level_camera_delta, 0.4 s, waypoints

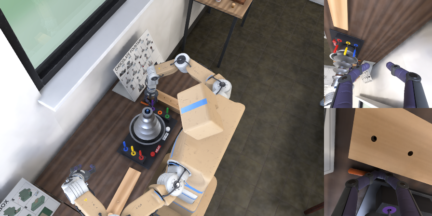R 3 1631 976, -2 99 -14, 98 0 -18, 0, tips 0 -6 144, 0 6 145. L -313 1342 429, -1 77 64, -100 0 -1, 39, tips 0 28 146, 0 -28 147. Base. Camera 1647, 4 87 50, 100 -5 0

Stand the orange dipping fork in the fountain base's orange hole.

R490501503500488500500t500499500i500499500 L500500500500500500499t500500500i500500500 B500500500
